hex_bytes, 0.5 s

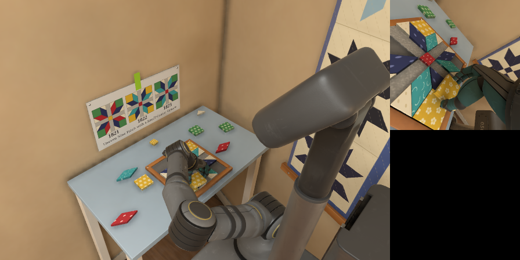R 18 819 732, -5 100 -5, 77 7 63, 51, tips 13 7 105, 18 71 105, 3 71 106. Base. Camera 1691, 1 63 78, 100 -1 0

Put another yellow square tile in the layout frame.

87FCBC7C28517E56E28B0800800800800800800800800800800800800
